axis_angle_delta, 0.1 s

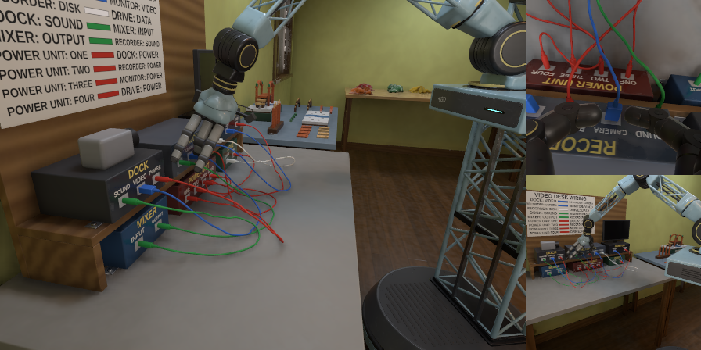R 899 18 163, 32 -13 -94, 29 96 -3, 25, tips 0 -26 158, 30 125 157, 0 23 160, -30 125 157. Camera 847 884 421, -12 -93 -35, -99 12 2

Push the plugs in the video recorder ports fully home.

position: 0.2 0.0 -0.4; rotation: 0.10 -0.90 0.42 0.4; gripper: 2.6; thumb: 0.0 0.0 0.0; index: 0.0 0.0 0.0; middle: 0.0 0.1 0.0; ring: 0.0 0.1 -0.1
